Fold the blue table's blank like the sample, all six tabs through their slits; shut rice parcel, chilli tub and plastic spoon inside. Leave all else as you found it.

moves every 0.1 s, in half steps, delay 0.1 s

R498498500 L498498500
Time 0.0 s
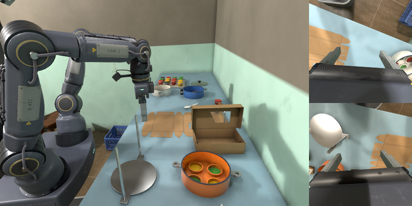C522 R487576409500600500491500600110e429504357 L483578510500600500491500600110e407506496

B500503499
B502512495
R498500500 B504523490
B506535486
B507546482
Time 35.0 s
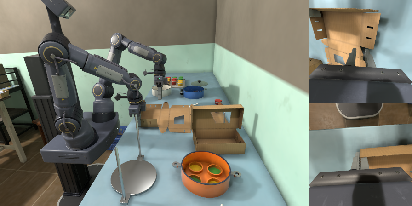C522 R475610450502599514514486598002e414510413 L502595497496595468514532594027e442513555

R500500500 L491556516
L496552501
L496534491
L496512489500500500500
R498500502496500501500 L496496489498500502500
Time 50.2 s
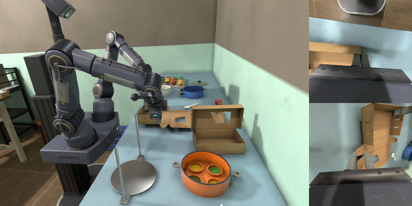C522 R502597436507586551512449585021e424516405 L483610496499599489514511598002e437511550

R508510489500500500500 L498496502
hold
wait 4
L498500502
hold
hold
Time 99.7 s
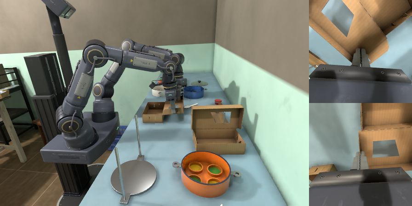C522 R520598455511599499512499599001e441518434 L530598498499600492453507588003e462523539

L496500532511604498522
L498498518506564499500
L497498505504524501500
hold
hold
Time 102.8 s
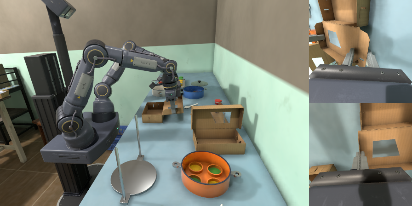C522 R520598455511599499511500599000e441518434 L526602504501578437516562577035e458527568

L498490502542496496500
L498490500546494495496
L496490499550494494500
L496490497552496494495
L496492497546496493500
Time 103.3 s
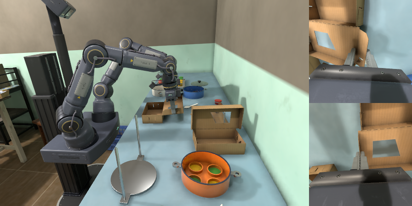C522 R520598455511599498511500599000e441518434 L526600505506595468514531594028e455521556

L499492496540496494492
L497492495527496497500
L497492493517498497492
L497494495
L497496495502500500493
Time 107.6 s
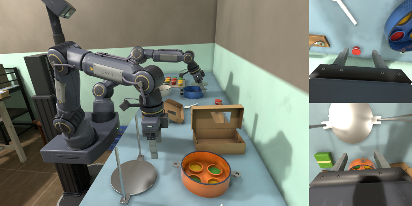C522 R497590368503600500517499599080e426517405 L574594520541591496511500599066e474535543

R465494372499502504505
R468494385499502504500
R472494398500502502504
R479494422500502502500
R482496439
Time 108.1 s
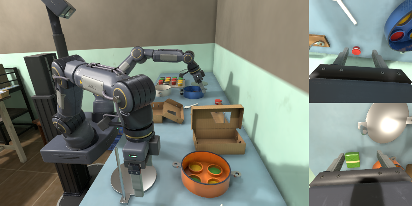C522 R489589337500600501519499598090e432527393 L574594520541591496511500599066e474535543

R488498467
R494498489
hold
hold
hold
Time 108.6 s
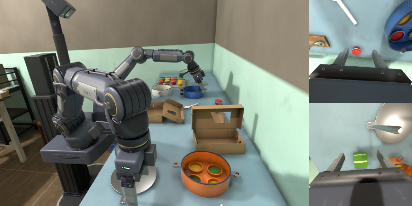C522 R487588331500600501519499598090e434531389 L574594520541591496511500599066e474535543

hold
R499496504
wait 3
B504499500
L497498504 B517498499
L500500502 B533496498
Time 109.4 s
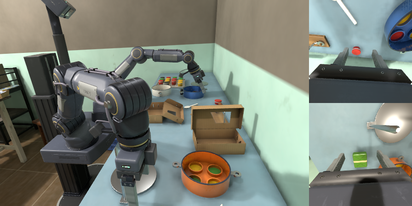C522 R488588331500600500519500598090e435531389 L574594520541591496511500599066e474535543

B543495497
B542495498
B530497498
B514498499
hold
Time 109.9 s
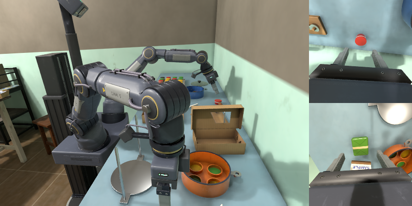C522 R506589326499600501520499598090e452531384 L593594514541591496511500599066e492535538

hold
hold
hold
hold
hold
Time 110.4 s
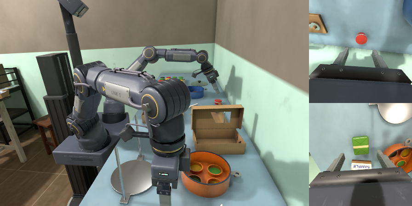C522 R505588326500600501520500598090e452531384 L593594514541591496512500599066e493535538

hold
R500510502 L502512502
R500526502 L505528503
R502544502 L508548502498498498500
R502556502 L510560502
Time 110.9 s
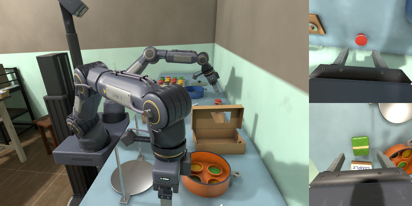C522 R505592326500600501520500598090e453531384 L594598514541591496511500599066e494536538

R502560500 L510558502
R502558500498498500500 L510548502
R502552502 L506538501
R499548504 L504530503
R498538502 L502518502
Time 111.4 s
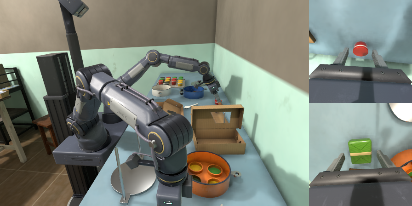C522 R506607326500600500519500598090e454533383 L596611514542591495511500599066e497541538

R498528502
R500514502
hold
hold
R498496502500500500497 L498498502500500500497
hold
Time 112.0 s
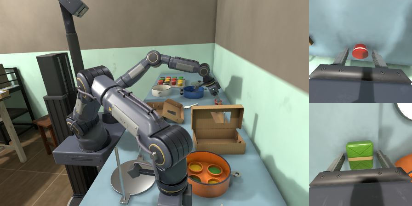C522 R506613326500600500519500598090e455534382 L597613514542591495511500599066e498542538

hold
L498498500500500500497
R498498502500500500497
L498498502500500500497
R498498502500500500497
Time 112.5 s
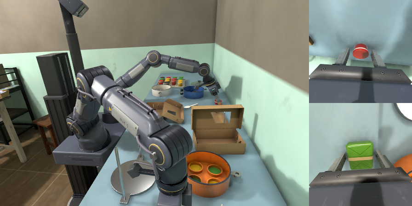C522 R506613326500600500519500598084e455534382 L597613514542591496511500599057e498542537

L498498502500500500497
R500498502500500500497
L500498502498500500497
R500498502500500498497
L498498502500500500497
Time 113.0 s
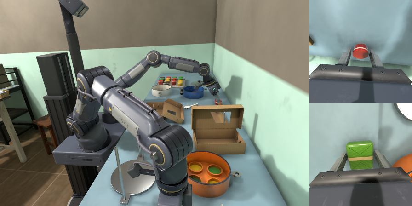C522 R506613326500600500519500598076e455534382 L597613514542591495511501599051e498542537

R498498502498500500497 L498498500
L498500502500500498497
R498496502500500500497
L498498502500500500497
R498498500500500500497
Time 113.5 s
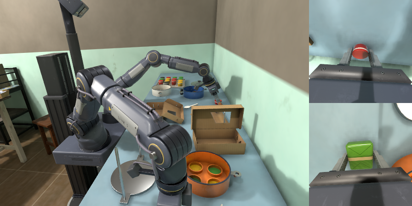C522 R506613326500600500519500598069e454534382 L597613514543590495511500599043e498542538

L498498500500500500497
R500498502500500500497
L500498502500500500497
R498498502500500500497 L500498502500500500497
R498498502
L498498502500500500497
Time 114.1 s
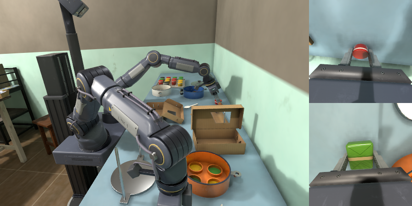C522 R506613326500600500519500598066e455534382 L597613514542591496511500599042e498542537

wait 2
R498472502 L493474503
R499442506 L487448502
R498412518 L471418500498496500500
R496404538 L456410497498490500500
R495426564 L438430494500482500500
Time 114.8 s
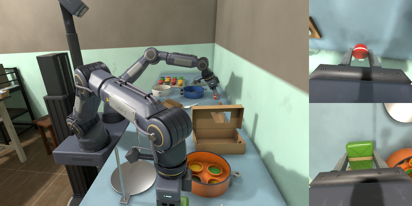C522 R506601328500600500519500598066e453532384 L593601514542591496509500600042e495537538

R494462582500498500500 L424466491500476500500
R494486599 L413488487500470500500
R492494609500498500500 L405494487500466500500
R492496621500496500500 L395498483500464502500
R492496623 L389498482500462502500
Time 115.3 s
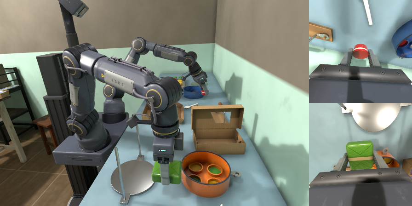C522 R505593351500600500518500598066e443519395 L572594510542590506484501599042e478521536

R490496629502496500500 L382498478500458500500
R490496629 L380498480500456500500
R492496633500498500500 L378500479500456502500
R492496633500496500500 L380500480500456502500
R492498631 L378500477502456502500e455484499
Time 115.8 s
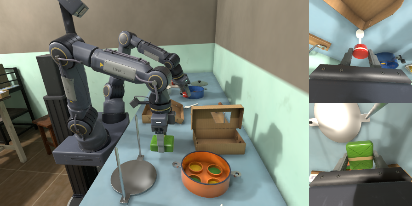C522 R503593385500600499515501599066e431511403 L541594505537591521449501586042e461511533

R491498625 L378498477502456500500
R492496611502498500500 L382498478500458500500
R493496596502496500500 L384498479500458502500
R494498578 L394498481500462502500
R496498562500498500500 L407500483500466502500
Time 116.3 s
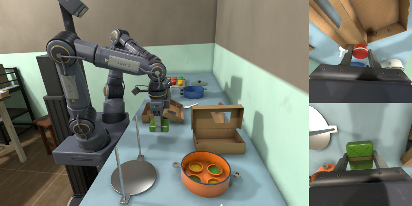C522 R501593414500600500512500599066e427510406 L511593499526590534421500561042e449507533

R495498536 L425500485500472502500
L441498488500480502500
L467498493500488500500
R500498500
hold
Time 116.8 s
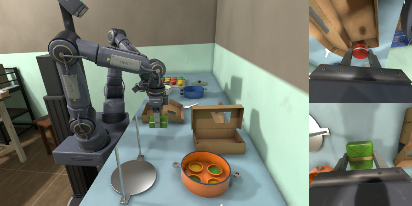C522 R500593420500600500512500599066e427509407 L496593496520590538411501545042e445506533

hold
hold
hold
R498498500
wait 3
L498512502
L498528502
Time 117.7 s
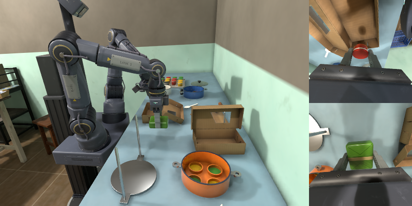C522 R500593420500600500512500599066e427509407 L496594496519590538411500545042e445506532

L497546504500500502500
L498556502
L500556502
L498550502
L498540502
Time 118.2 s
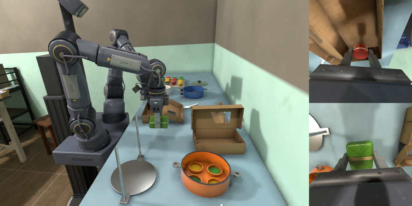C522 R500593420500600500512500599066e427509407 L496606497519591538411499545042e448507527

L498530502498502500509
L498516502
L498504502500500500500
hold
hold
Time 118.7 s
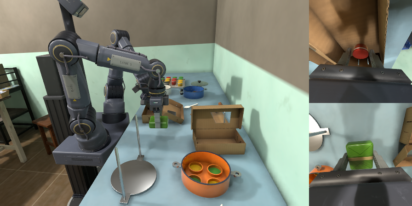C522 R500593420500600500512500599066e427509407 L496612497519591538411500545051e451508524

hold
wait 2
L498482500
L498460500
L498434500
R497498505 L504422503500500500497
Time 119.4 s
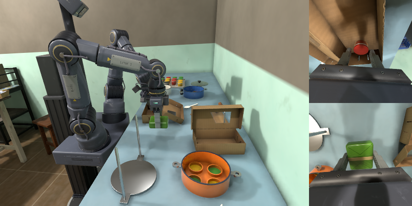C522 R500593420500600500512500599066e427509407 L496607496519591538411500545051e449508526

R495498524 L521438506495506503500
R492498549 L545466511493512507500
R489500584 L576484517487522512497
R486500607 L602490523483528515500
R485500615 L611496526480530516497
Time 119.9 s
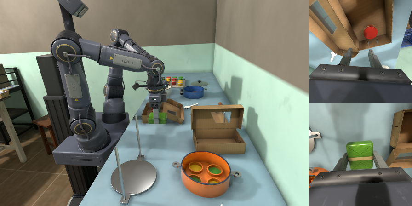C522 R499593433500600500512500599066e428509409 L508595499516594529417498555045e449507534

R485500617 L613498525480532516500
R485500617 L614500523480532516497
R485500613 L610500522481532514500
R485500603 L600500522483530513497
R486500591 L586498519485526511500
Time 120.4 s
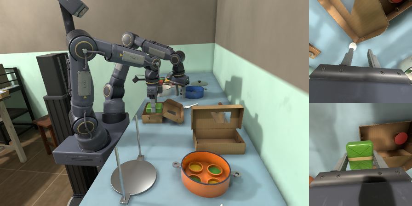C522 R495594462500600499512501599066e436509417 L538595505507599508436498576036e465513534

R490498571 L569500514488520510497
R491498555 L551500510490516508500
R494498531 L529500506495510505497
hold
L498498498500500498497
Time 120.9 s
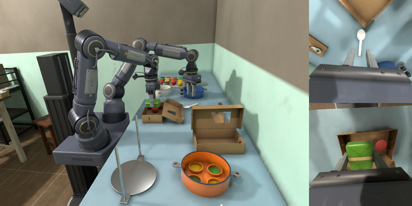C522 R493594477500600499512501599066e441509425 L552596508499600500447500585030e479522534

hold
hold
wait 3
L498496498
hold
hold
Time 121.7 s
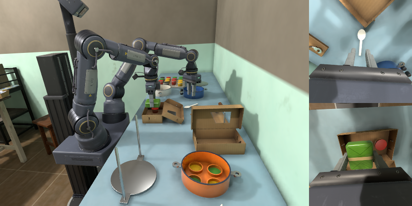C522 R493594477500600500512500599066e441509425 L552595508500600500447500585027e479522534

hold
R498512498 L498514500
R498528498 L498530502
R498546498 L498550502
R498554500 L496558501
R498556500 L496560501500498500500
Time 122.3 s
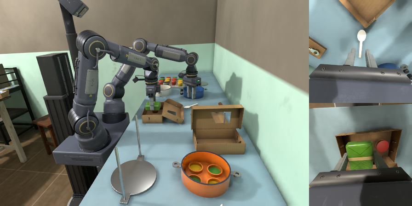C522 R493599477500600500512500599066e442510426 L552601508500600500447500585027e480523534

R498550500 L498552502
R498538500 L498542502
R498528500 L498532500
R498514500 L498516500500500498500
hold
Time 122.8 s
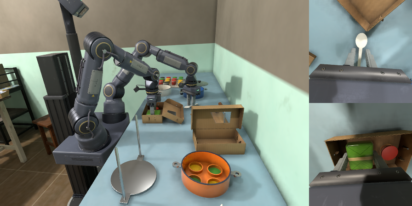C522 R493612477500600500512500599066e447511429 L551614508499600500446500584027e483525533

hold
R498498500500500500508 L498500500500500500497
hold
hold
hold
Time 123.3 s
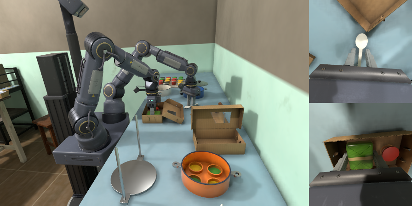C522 R493612477500600500512500599073e447511429 L551615508500600500446500584026e483525533

L498500500500500500497
hold
L498500500500500500497
hold
L498500500500500500497
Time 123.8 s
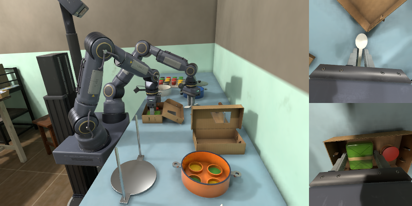C522 R493612477500600500512500599074e447511429 L551615508500600500446500584019e483525533

hold
L498500500500500500497
hold
L498500500500500500497
hold
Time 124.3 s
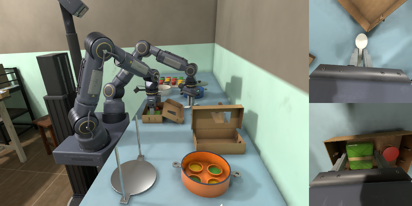C522 R493612477500600500512500599074e447511429 L551615508500600500446500584010e483525533

L498500500500500500497
hold
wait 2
R498480500
R498458500 L498494500
R500432500 L498470500
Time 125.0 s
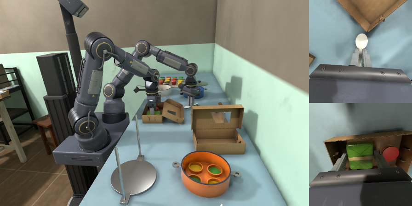C522 R493611477500600500512500599074e447511429 L551615508500600500446500584009e483525533

R501424496502500498497 L496440497
R507442477509500498500 L482410490500498500500
R518474451516500499500 L458402477500494500500
R533490419527500499500 L423432458500490500500
R541492396535500497497 L391472441500486500500
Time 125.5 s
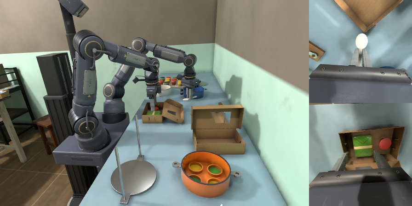C522 R495597472501600506512494599071e440509421 L548599506500600500445500583009e477520534

R545492387538500495500 L376496436500484500500
R547490387538500493497 L373498434500482500500
R543490398534500495500 L374500436500482500500
R534492413529500496497 L378502437500484502500
R528494430523500497500 L389500443500486502500
